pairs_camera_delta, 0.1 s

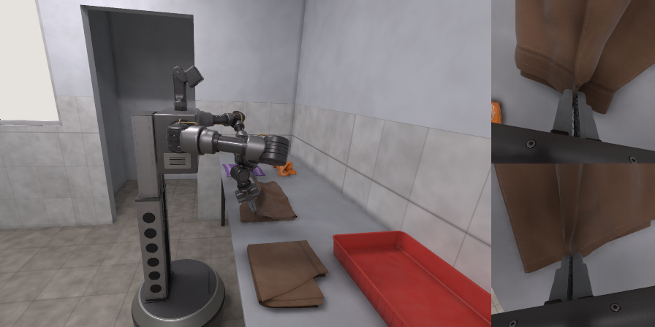R 39 224 1167, 31 85 43, 94 -35 1, 3. L 62 104 1602, 47 81 34, -87 50 2, 4. Base. Camera 638, 4 -95 -30

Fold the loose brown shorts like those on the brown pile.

R: position x=-18 y=+20 z=+4 rotation rx=+1.7 ry=+1.4 rz=-4.2 grip=-1 | L: position x=-5 y=+12 z=+4 rotation rx=+0.6 ry=+1.4 rz=-4.5 grip=-2 | base forward=+0 left=+0 turn_left=+0.0
